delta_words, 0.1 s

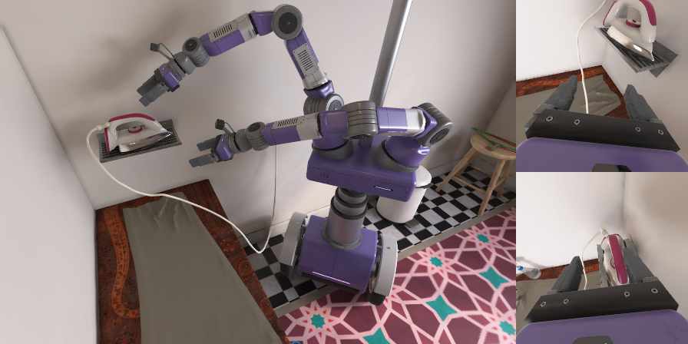R -376 405 907, -79 51 -34, -39 1 92, 75. L -206 574 815, -92 38 9, 11 1 99, 85. Camera 1526, 0 62 78, 100 0 0

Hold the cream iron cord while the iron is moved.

R right 4 up 4 near 1 tipaway 0 L right 38 up 7 near 7 cw 5
